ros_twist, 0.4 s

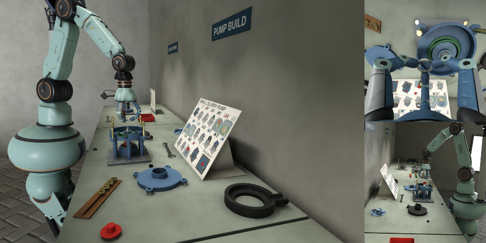R 315 -226 1038, 0 -1 -100, 49 87 -1, 28, tips 0 -24 133, 19 11 133, -18 10 133. Base. Camera 282 -1247 1258, 27 94 -22, 96 -27 1

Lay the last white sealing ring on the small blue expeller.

twist: {linear: {x: 0.013, y: 0.130, z: -0.085}, angular: {x: 0.01, y: 0.01, z: -0.04}}
gripper: {position: 0.014}
thumb: {thumb_x: 0.000, thumb_y: 0.000, thumb_z: 0.000}
index: {index_x: 0.000, index_y: 0.000, index_z: 0.000}
middle: {middle_x: 0.000, middle_y: 0.000, middle_z: 0.000}
cmd_vel: {linear: {x: 0.000, y: 0.000}, angular: {z: 0.000}}
